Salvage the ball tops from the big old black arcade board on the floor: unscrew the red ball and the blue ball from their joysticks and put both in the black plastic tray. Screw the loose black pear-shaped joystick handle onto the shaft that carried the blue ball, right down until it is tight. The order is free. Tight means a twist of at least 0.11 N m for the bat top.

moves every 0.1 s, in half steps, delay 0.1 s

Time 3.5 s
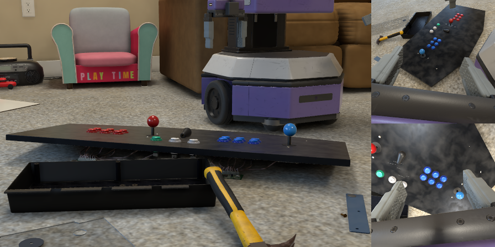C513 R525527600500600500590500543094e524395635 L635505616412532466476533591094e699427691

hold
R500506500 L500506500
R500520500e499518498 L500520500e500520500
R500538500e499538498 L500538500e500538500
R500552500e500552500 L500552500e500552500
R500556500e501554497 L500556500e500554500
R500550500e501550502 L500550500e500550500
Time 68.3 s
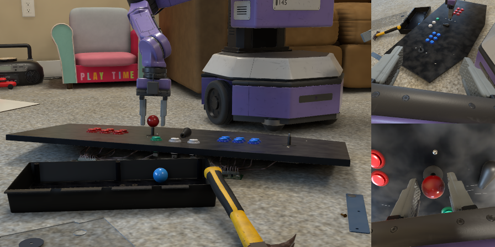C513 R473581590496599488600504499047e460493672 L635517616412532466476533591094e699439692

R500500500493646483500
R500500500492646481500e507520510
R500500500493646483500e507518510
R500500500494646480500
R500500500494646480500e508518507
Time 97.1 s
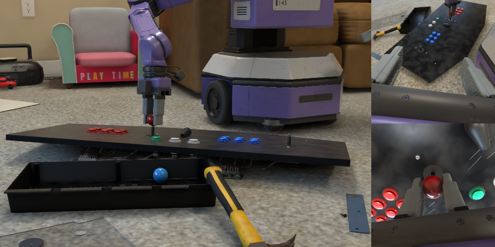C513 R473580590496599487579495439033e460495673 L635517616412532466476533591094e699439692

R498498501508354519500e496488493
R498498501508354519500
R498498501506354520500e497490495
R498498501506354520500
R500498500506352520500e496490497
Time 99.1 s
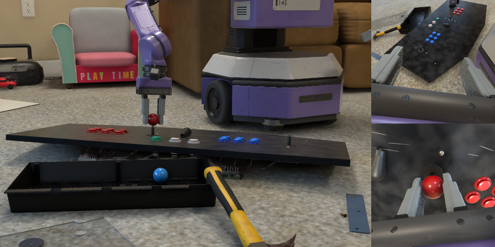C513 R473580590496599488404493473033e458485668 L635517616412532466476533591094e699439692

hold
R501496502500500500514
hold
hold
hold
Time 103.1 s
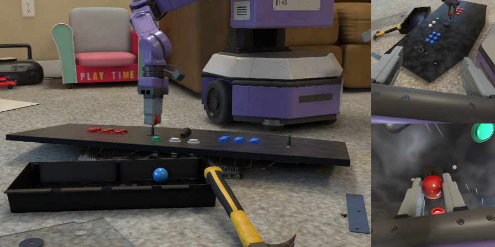C513 R473580590496599488470487405032e462499675 L635517616412532466476533591094e699439692

R501498502506354520500e495488496
R501498502508354519500
R501498502508354519500e494486494
R501498502508354519500
R499498503508354519500e497492495
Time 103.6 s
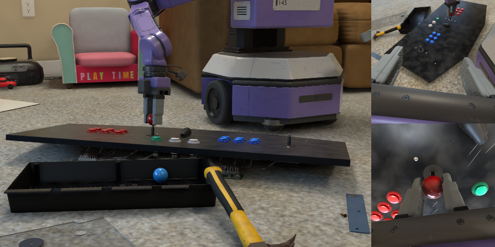C513 R473580590496599487572494431032e460495674 L635517616412532466476533591094e699439692

R499498503508354519500
R498498501508354519500e496488493
R498498501508354519500e495486491
R498498501508354519500
R498498501506352520500e495486496
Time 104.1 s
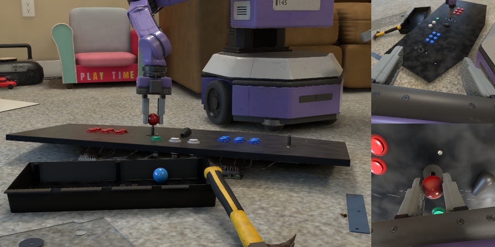C513 R473580590497599487595507532032e459492673 L635517616412532466476533591094e699439692

R498498501506352520500
R500498500506354520500e497490495
R500496500506354520500
R500496500506354520500e498492496
R500496500506354520500
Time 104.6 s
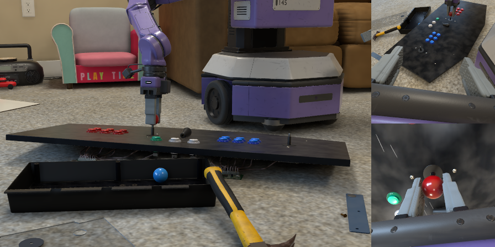C513 R473580590497599488513512598032e459489671 L635517616412532466476533591094e699439692

R500496500506354520500e498492496
R500496500505354518500
R500500500505354518500e499496498
R500500500507354517500
R500500500505354518500e498492496
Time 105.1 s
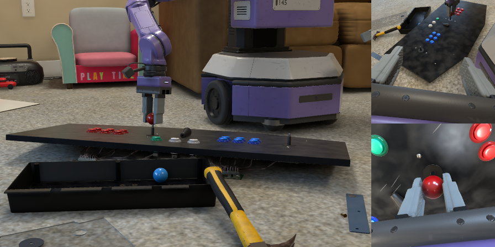C513 R473580590496599488417504556032e458487670 L635517616412532466476533591094e699439692

R500498500507354517500e498492496
R500498500506380515500
R500498500503426510500
hold
hold
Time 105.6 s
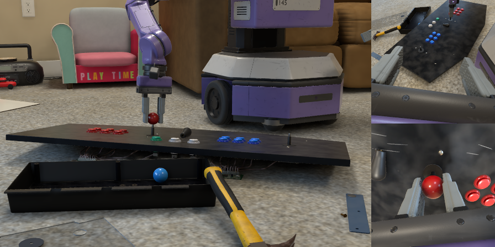C513 R473579590496599488404493474032e458485669 L635517616412532466476533591094e699439692

hold
R502468504500500500500
R505438497
R517424459493506499500e499494498
R529440414486512499500
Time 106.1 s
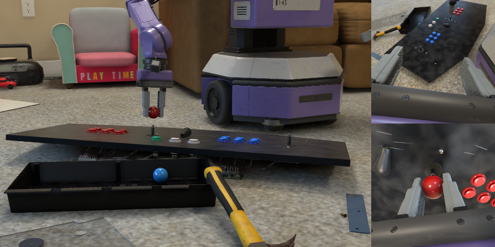C513 R473573590496599487404492473032e458484671 L635517616412532466476533591094e699439692

R540466375480518497500
R543484359478520498500
R542494353476520497500
R542498350474520498500
R542500349473520496500
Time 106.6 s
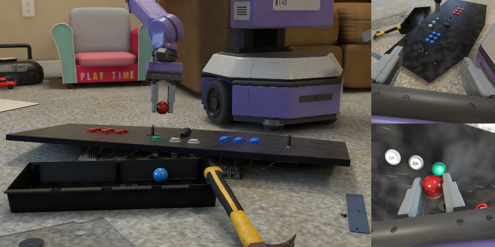C513 R482567563495596474401492487032e458483654 L635517616412532466476533591094e699439692

R543504348475520495500
R542510350475520495500
R541518351475520495500
R538532355475518495500
R536542360476516493500
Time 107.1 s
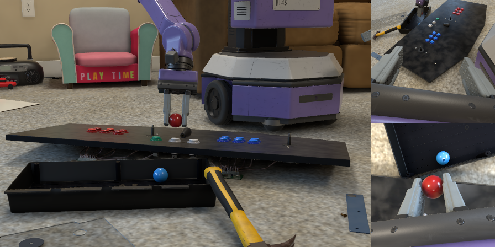C513 R491569531494591458400494503032e469476624 L635517616412532466476533591094e699439692

R533544380478514493500
R528538404483512493500
R518524440
hold
hold
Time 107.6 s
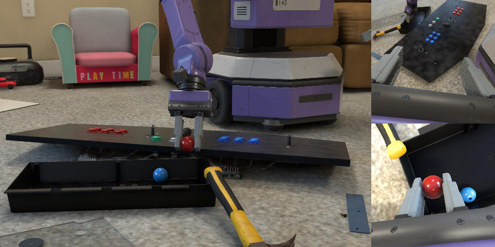C513 R498577510494585448401500512032e491479604 L635517616412532466476533591094e699439692

R497500499498500501500
R498500501
hold
hold
R491528496498508501500
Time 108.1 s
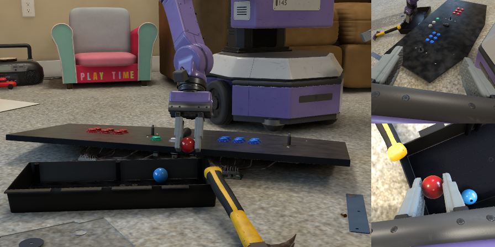C513 R498577509493585448401500513032e492479603 L635517616412532466476533591094e699439692

R484558491496516502500
R476590485496522502500
R474596482494522501500
R480584484
R489564488498508501514
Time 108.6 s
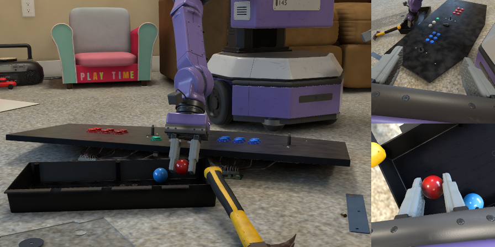C513 R494592507487584447403500524032e501489600 L635517616412532466476533591094e699439692

R494536494
hold
hold
hold
R500500500
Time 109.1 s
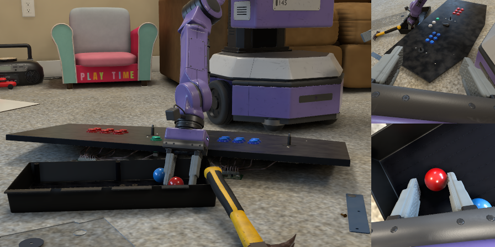C513 R493598506485584447404499526046e508502602 L635517616412532466476533591094e699439692

hold
hold
R504466503
R505432509496498497500e440400489
R506402515489494483500
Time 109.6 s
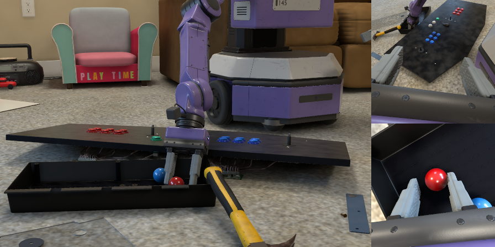C513 R494596505485583447403499526046e507501601 L635517616412532466476533592094e699439692

R510400522482490466500
R518416520479486457500
R521430518478486455500
R519444515477486460500
R510452519478490471500
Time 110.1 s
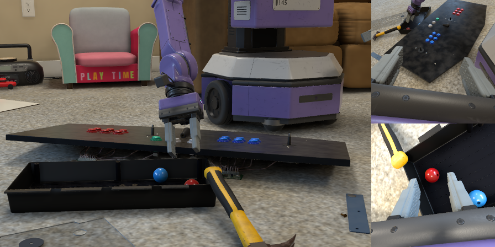C513 R497578509509577437405526517046e487481607 L635517616412532466476533591094e699439692

R510460527479494482500e451484544
R512470535480496488500e473460521
R514476538483498489500e481454515
R510480540484498491500e478466518
R509482543486500494504e475476525
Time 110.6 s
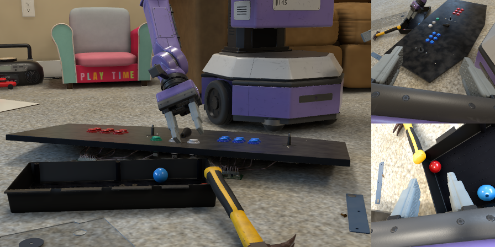C513 R499570515522564427409540508046e477477615 L635517616412532466476533591094e699439692

R514490547487500498500e482478521 Le497498499
R516494551488502502500e500460500 Le497496499
R512498552488504504500e521446480
R506496554488506507500e541432462
R503494557488506507503e562434446
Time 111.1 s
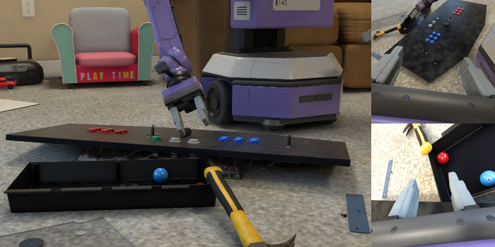C513 R502568526521556420409542505050e475470617 L635517616412532466476533591094e699439691

R507496576485508510500e611430418
R513494600480510513500e673448392
R514496624479512516500e732484383
R513500638483514518500e757536404
R506510647492516523500e740574440
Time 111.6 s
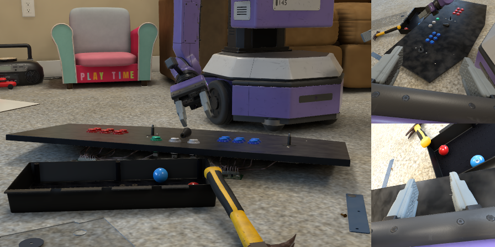C513 R503566546511547412407535507053e502457600 L635517616412532466476533591094e699439691

R500522652502518526503e697586474
R489532653516520530500e661588500
R481542655526522532500e640584516
R479542643532520530500e622578528
R480540624530518527500e596566531
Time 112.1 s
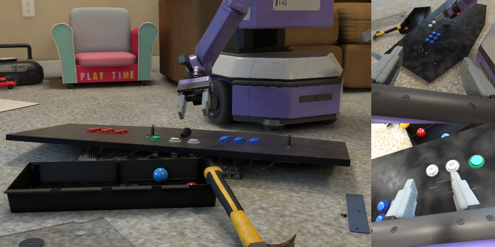C513 R501570574492551414403517519056e544473594 L635517616412532466476533591094e699439691

R485530587521514518500e563548525
R491520550512508510500e532526513
Re512510505
hold
hold
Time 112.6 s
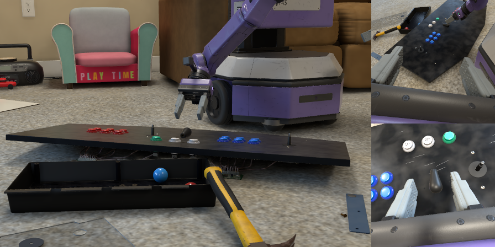C513 R498575591477560423404501529056e558482599 L635517616412532466476533591094e699439691

hold
hold
hold
hold
hold
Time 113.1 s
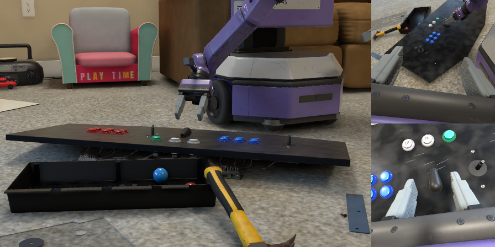C513 R498576592477560423404501529056e558482599 L635517616412532466476533591094e699439691

hold
hold
hold
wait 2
R498516492501502502493e507514505
R494532485501502502490e514526509
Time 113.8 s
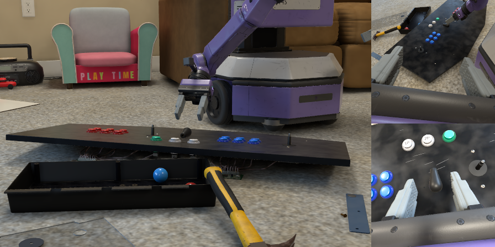C513 R498576592477560424404501529056e558482599 L635517616412532466476533591094e699439691

R493546479e519542515
R491546480e517542516
R495542482e516540517
R495532487e511530512
R498520492e506518508
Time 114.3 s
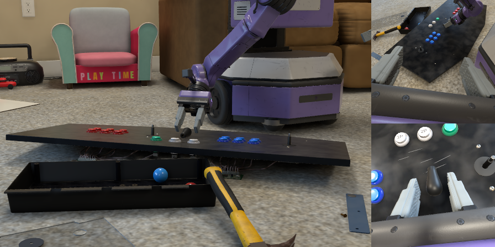C513 R497585588476560424405500530046e561490602 L635517616412532466476533591094e699439691

Re504506503
hold
R500500500502500499460
R498500501500500500460
R498500501500500500461
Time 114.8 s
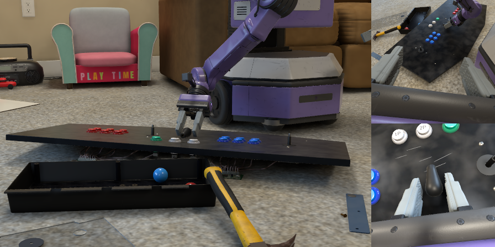C513 R496586587476561424405500530026e561492603 L635517616412532466476533591094e699439691

R500500500
hold
hold
R509468495e532478510
R522436490501504493500e547444511
R553414476499520473500
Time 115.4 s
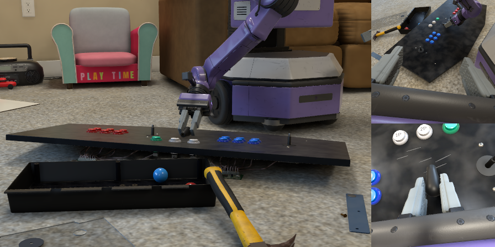C513 R497584587476561424405500530025e562492603 L635517616412532466476533591094e699439691

R581418466499538446500
R612440456499560421500e448294480
R630458451500574402500e399298486
R643472446503584396500e367320496
R647476444507590394500
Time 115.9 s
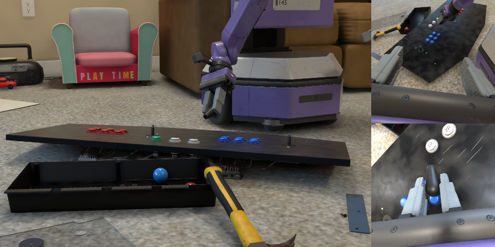C513 R517570579481571432432540561025e560458601 L635517616412532466476533591094e699439691

R649476443510594400500
R647476444513598402500
R648474446516602407500e405466510
R644476448521606412500e426490501
R635490448524606417500
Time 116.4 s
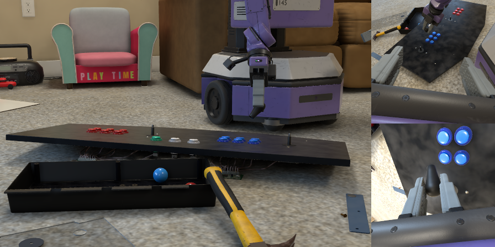C513 R548565568495586449525551582025e535436603 L635517616412532466476533591094e699439691

R618508453526602425500
R579534465523582442500
R539550479518560461500
R509544491509532479500
R500526496
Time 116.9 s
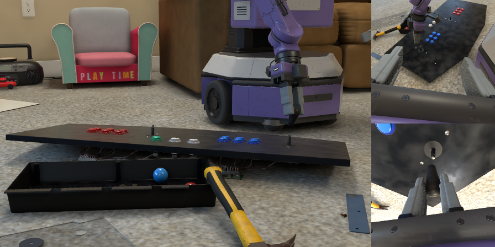C513 R568569560507593464585513551025e527444599 L635517616412532466476533591094e699439691

R499508498
hold
hold
R500506500
R500510500501500497500
R500514500
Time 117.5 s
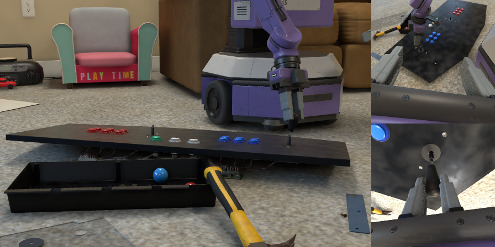C513 R567571560508593464587511548025e525447598 L635517616412532466476533591094e699439691

R500512500
R499508503
R497504504
R497502506
R497504506
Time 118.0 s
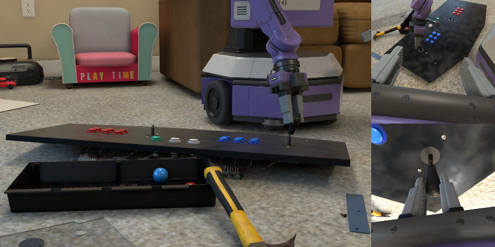C513 R568574560509593464587510548025e525449597 L635517616412532466476533591094e699439691

R495504507491498496500
R495506507482498492500
R493506508474496485500
R495506507468496483500
R495506507465496480500
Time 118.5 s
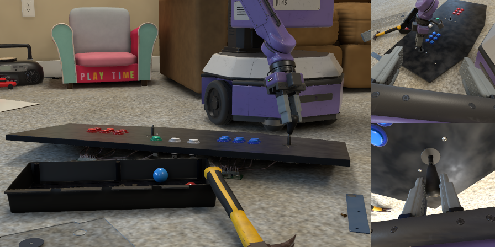C513 R567574562514589457587510549025e517453597 L635517616412532466476533591094e699439691

R497506506465500480500
R498506505473520483500e470558500
R497506504484542488500
R500504500495558491500
R499504498499564489500
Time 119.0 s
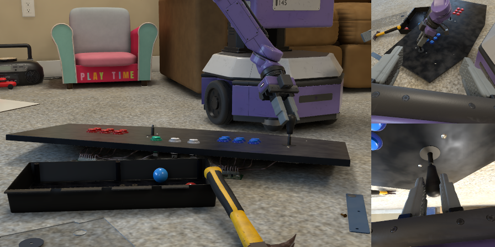C513 R566574563519574436592510539025e507464597 L635517616412532466476533591094e699439691

R499504498499564489500e544524485
R500504500497562490500
R500500500498544492500
R500498500
hold
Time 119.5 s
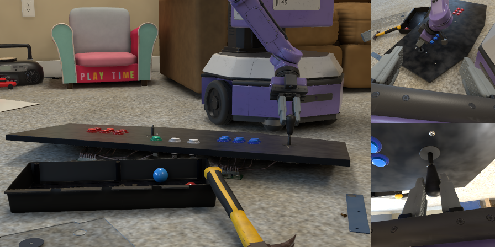C513 R566574563493573432600504495025e517468594 L635517616412532466476533591094e699439691

hold
R502498499500500500500
hold
hold
R500496500
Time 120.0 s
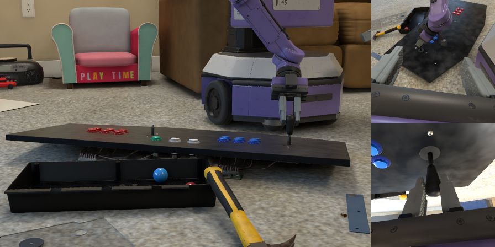C513 R566574563492573432600503492025e517468594 L635517616412532466476533591094e699439691

R501494502
hold
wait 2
R503494501500500500519
hold
hold
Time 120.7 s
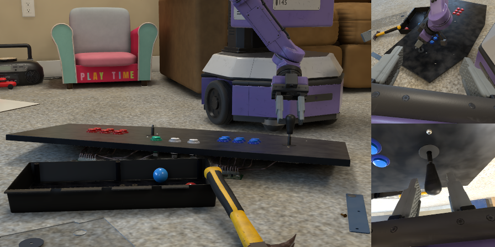C513 R566573563492573432600503492044e517468594 L635517616412532466476533591094e699439691

R498502501
R497502499503496501500
R497504499518482513500
R499508498536464526500
R499508498550446534500e486466508
R500510500557436535500e490466507
